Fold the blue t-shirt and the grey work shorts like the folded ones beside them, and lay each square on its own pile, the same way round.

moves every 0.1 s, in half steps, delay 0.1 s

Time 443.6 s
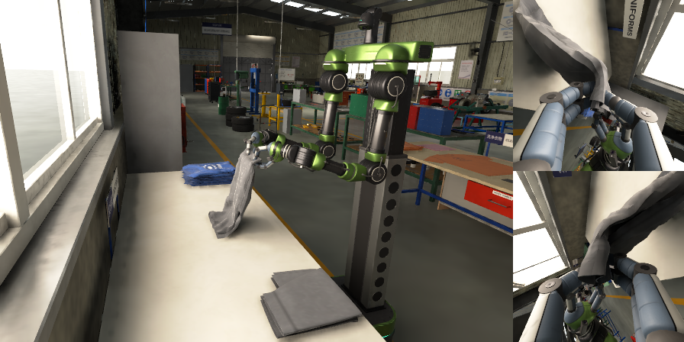C516 R492593651465549420533586539001t500491642i512510645m488509645e596603727 L501593624424549542451414511000t500508642i512490645m488491644e631603623

R472430492 L473432489
R474430493 L474432490
R476432493 L477432491
R478434495 L478434492
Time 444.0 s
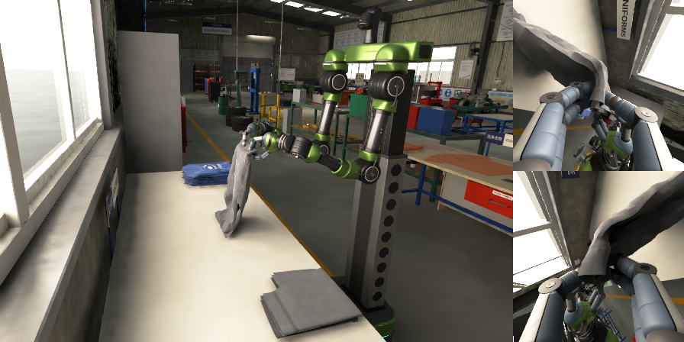C516 R487582650465549420533586539001t500491642i512510645m488509645e588602725 L496582622424549542451414511000t500508642i512490645m488491644e623602620

R479436494500500503500 L481436492
R481438495 L481438492500500503500
R483440496 L484440493
R483442496500500503500 L485442494
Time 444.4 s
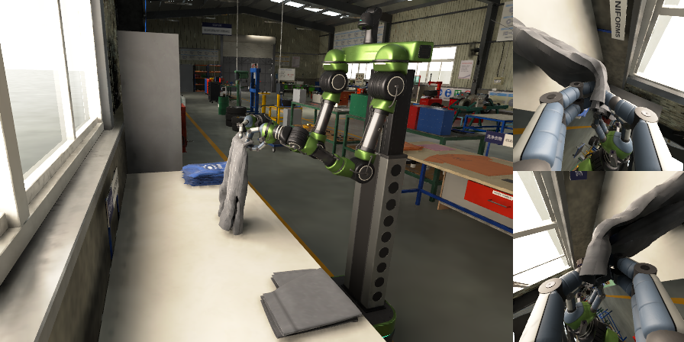C516 R483573648465549420532586539001t500491642i512510645m488509645e581600723 L492572621424549542451414511000t500508642i512490645m488491644e616600618

R486444496 L486444493500500503500
R486446496498500504500 L488446495
R487450497 L488450495498498504500
R490452498 L489452496
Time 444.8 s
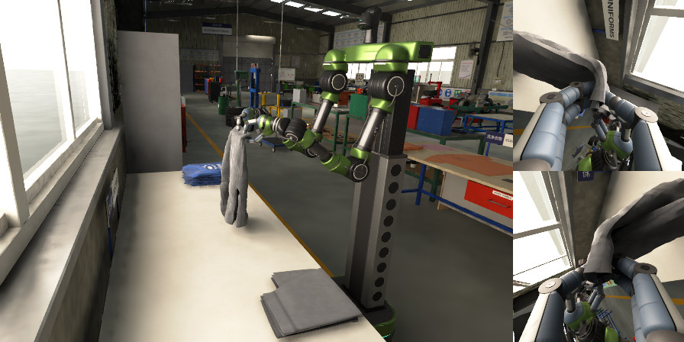C516 R480564647464548420531587538001t500491642i512510645m488509645e575598721 L489564620423548542452413511000t500508642i512490645m488491644e610598616

R492456499500500503500 L492456496
R493460498 L493460498500500503500
R496470501 L497472497
R498482501
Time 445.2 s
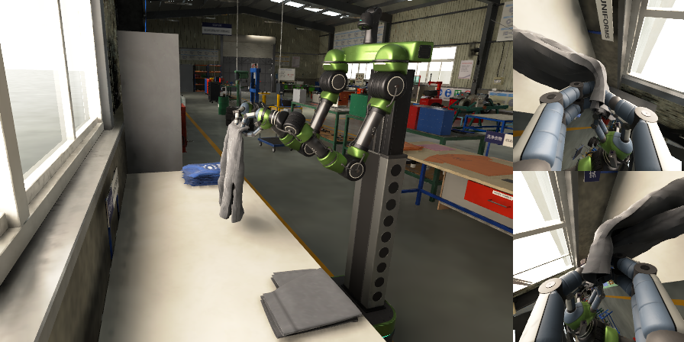C516 R479558647464548420530587538001t500491642i512510645m488509645e571597719 L487557619422547542453413512000t500508642i512490645m488491644e606597615

hold
hold
L503496500
hold
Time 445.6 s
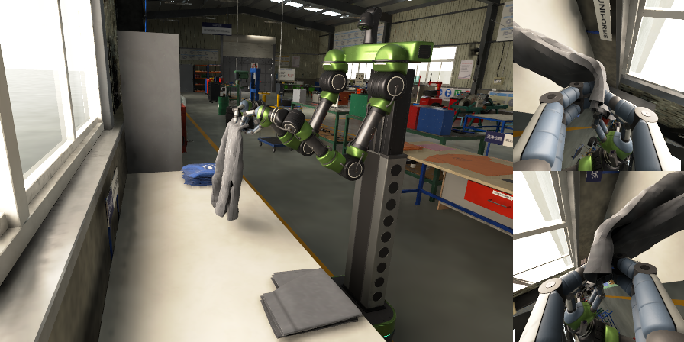C516 R478556647464548420530587538001t500491642i512510645m488509645e570596719 L487556619422547542453412512000t500508642i512490645m488492644e606597615

hold
hold
hold
hold
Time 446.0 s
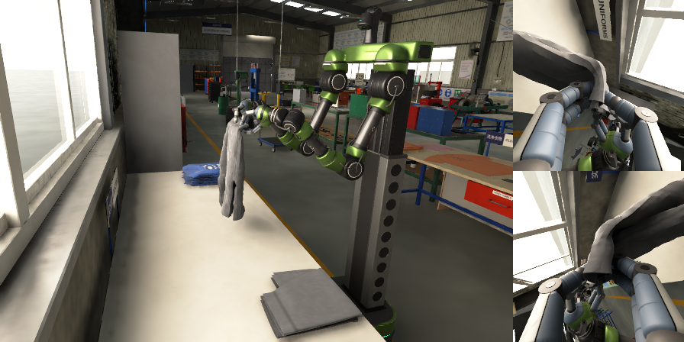C516 R478556647464548420530587538001t500491642i512510645m488509645e570596719 L487556619422547542453412512000t500508642i512490645m488492644e605596615

hold
hold
hold
hold
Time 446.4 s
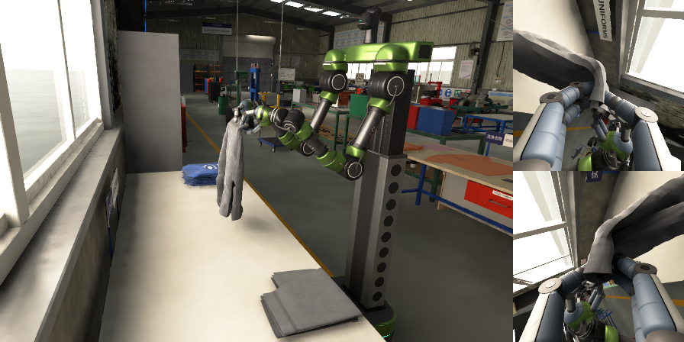C516 R478556647464548420530587538001t500491642i512510645m488509645e570596719 L487556619422547542453412512000t500508642i512490645m488492644e605596615

hold
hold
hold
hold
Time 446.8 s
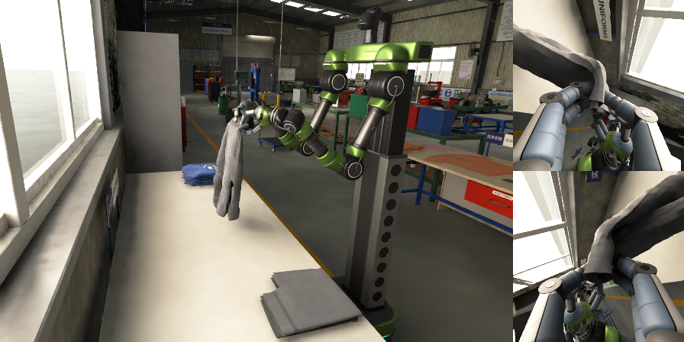C516 R478556647464548420530587538001t500491642i512510645m488509645e570596719 L487556619422547542453412512000t500508642i512490645m488492644e605596615

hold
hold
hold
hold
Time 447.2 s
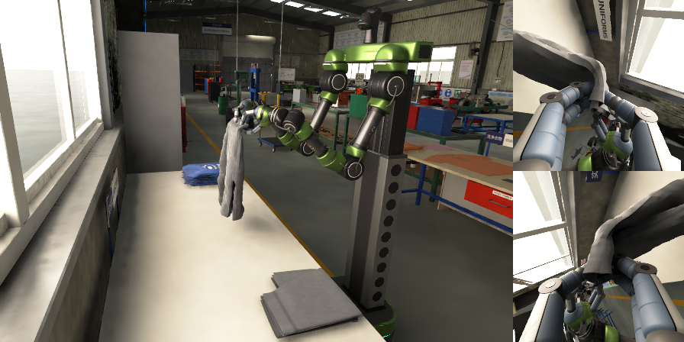C516 R478556647464548420530587538001t500491642i512510645m488509645e570596719 L487556619422547542453412512000t500508642i512490645m488492644e605596615

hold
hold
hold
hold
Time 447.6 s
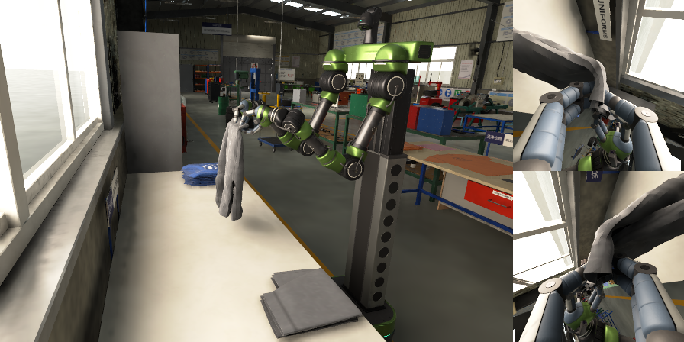C516 R478556647464548420530587538001t500491642i512510645m488509645e570596719 L487556619422547542453412512000t500508642i512490645m488492644e605596615

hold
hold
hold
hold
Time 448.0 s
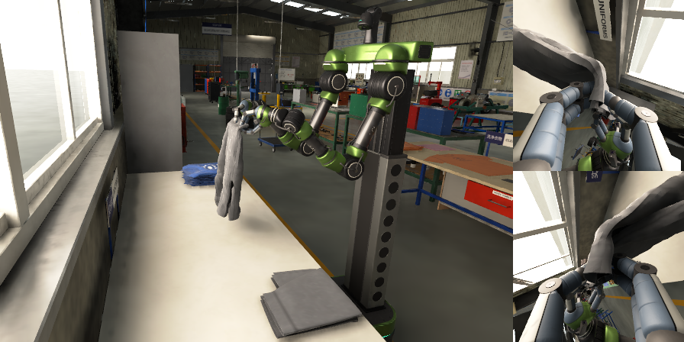C516 R478556647464548420530587538001t500491642i512510645m488509645e570596719 L487556619422547542453412512000t500508642i512490645m488492644e605596615

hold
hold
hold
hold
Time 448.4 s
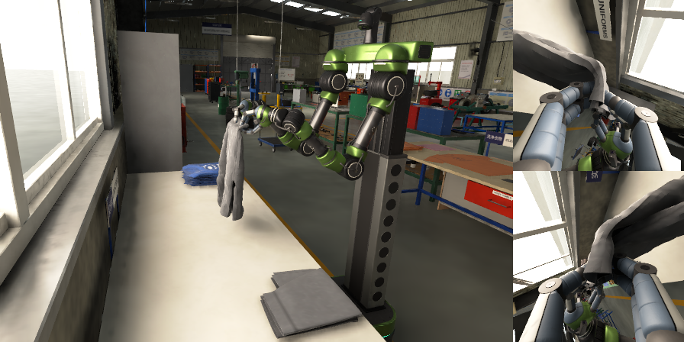C516 R478556647464548420530587538001t500491642i512510645m488509645e570596719 L487556619422547542453412512000t500508642i512490645m488492644e605596615

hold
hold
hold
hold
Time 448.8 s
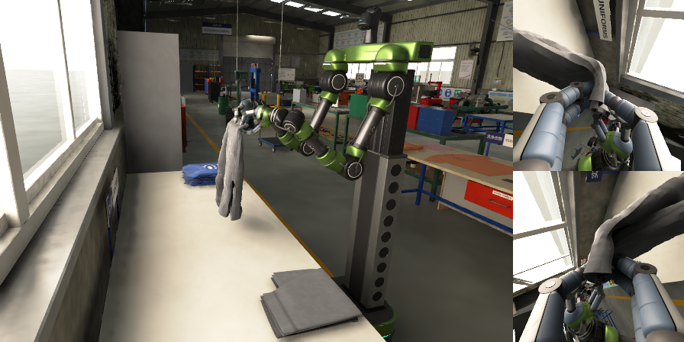C516 R478556647464548420530587538001t500491642i512510645m488509645e570596719 L487556619422547542453412512000t500508642i512490645m488492644e605596615

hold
B500502500
B501507500
B502514500
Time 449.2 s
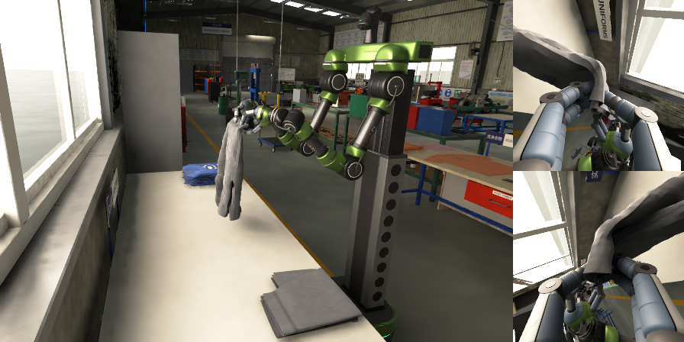C516 R478556647464547420530587538001t500491642i512510645m488509645e571597718 L487556619422547542453412512000t500508642i512490645m488492644e606596614

B503520500
B504527500
B505533500
B506538500
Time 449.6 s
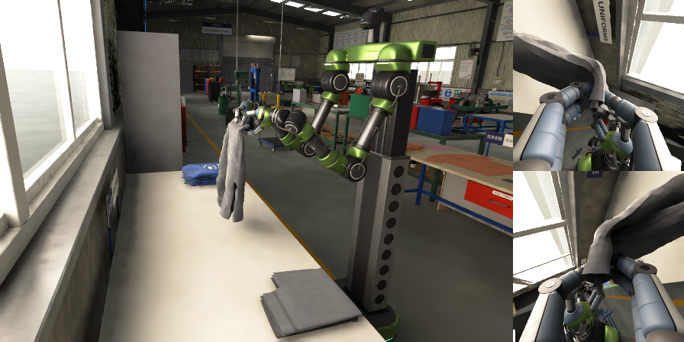C516 R480556639464547420530587538001t500491642i512510645m488509645e572596711 L488556612422547541453412512000t500508642i512490645m488492644e607596606

B507543500
B507549500
B508553500
B508557500
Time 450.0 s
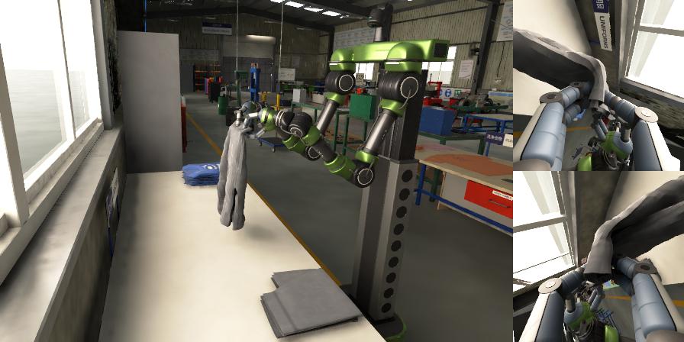C516 R483556618464547420530587538001t500491642i512510645m488509645e576597687 L492556590422547542453412512000t500508642i512490645m488492644e611596582

B509560500
B509564499
B510566499
B510568500
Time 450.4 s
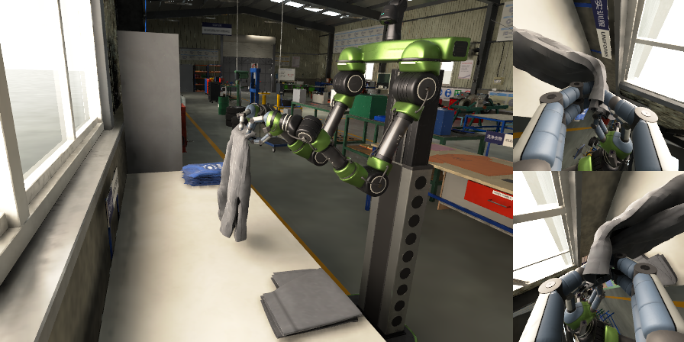C516 R488556591463548420530587538001t500491642i512510645m488509645e581597659 L497556563422547542453412512000t500508642i512490645m488492644e616596555

B511569500
B511570500
B510570500
B510569500
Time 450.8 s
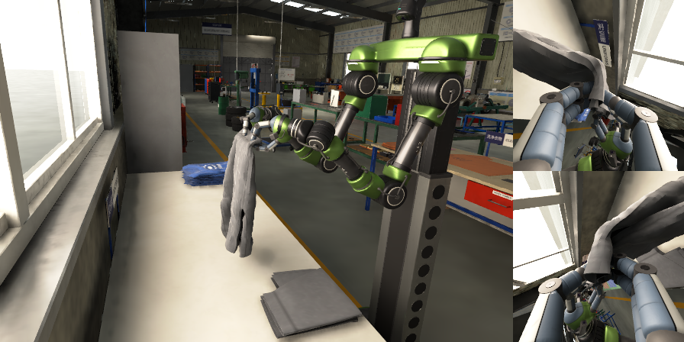C516 R493556561463548420530587538001t500491642i512510645m488509645e586597629 L502556533422547542453412512000t500508642i512490645m488492644e621596525

B510568500
B510567500
B509564500
B509561500
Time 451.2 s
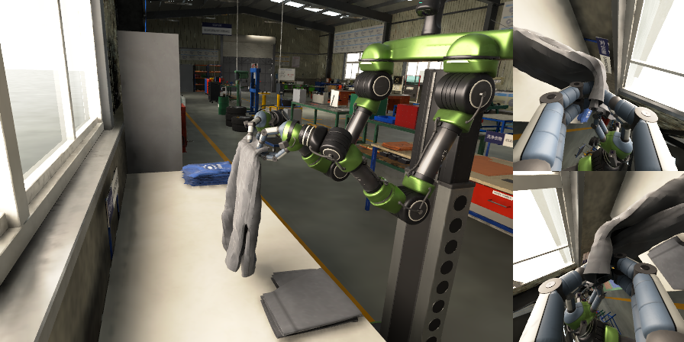C516 R499556531463548420530587538001t500491642i512510645m488509645e592597600 L508556503422547542453412512000t500508642i512490645m488492644e627597496

B509558500
B509554499
B508549499
B506544500
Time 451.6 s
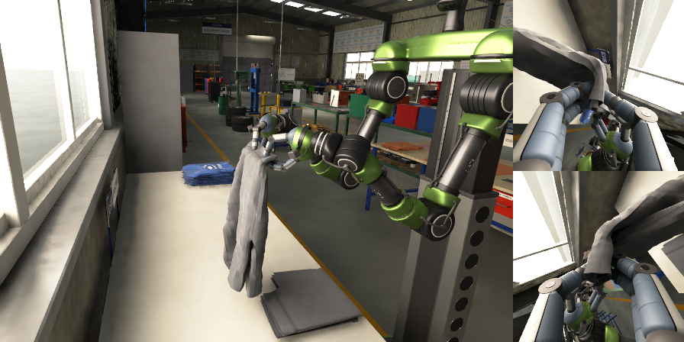C516 R503556507463548420530587538001t500491642i512510645m488509645e596597577 L512556479422547542453412512000t500508642i512490645m488492644e630597472

B505539500
B505533500
B504528500
B503522500
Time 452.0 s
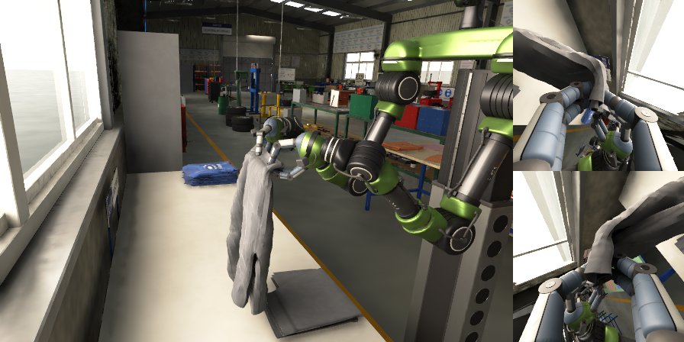C516 R506556490463548420530587538001t500491642i512510645m488509645e599597562 L515556463422547542454412512000t500508642i512490645m488492644e633597457

B502515500
B502508500
hold
hold
